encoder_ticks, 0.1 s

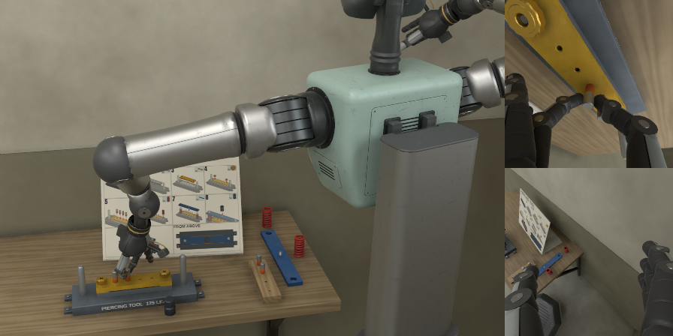R joints 56 131 -24 138 -34 31 -157, 411 -346 631, 71 33 -62, 52 -85 14, 126, tips 0 -75 145, 23 74 147, 0 74 147, -23 74 147. L joints 63 73 -98 101 -46 -29 58, 468 473 86, 27 17 -95, -61 79 -4, 10, tips 0 14 144, 23 -85 143, 0 -13 147, -23 -82 144. Torso joints 904. Base. Camera -1102 933 1106, 81 -43 -41, -47 -88 1
2680,3542,1772,3617,1660,2395,259,126,0,-75,145,23,74,147,0,74,147,-23,74,147,2764,2881,931,3197,1527,1722,2713,10,0,14,144,23,-85,143,0,-13,147,-23,-82,144,904,0,0,2048

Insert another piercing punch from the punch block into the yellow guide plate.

2683,3544,1771,3617,1660,2397,259,126,0,-75,145,23,74,147,0,74,147,-23,74,147,2765,2884,932,3201,1525,1721,2713,11,0,15,144,23,-87,142,0,-14,146,-23,-83,143,904,0,0,2048
